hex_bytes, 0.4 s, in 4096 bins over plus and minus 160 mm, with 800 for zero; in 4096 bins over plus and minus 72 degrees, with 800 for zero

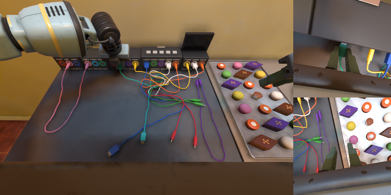R 346 245 223, 0 94 35, 100 0 0, 27. L -125 374 447, 0 94 34, 100 0 0, 17. Base. Head 0 55. Camera 429, 0 82 57, 100 0 0

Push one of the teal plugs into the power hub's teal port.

800800800800800800C1C84F7F681F80280B7FFFF5800800800800800
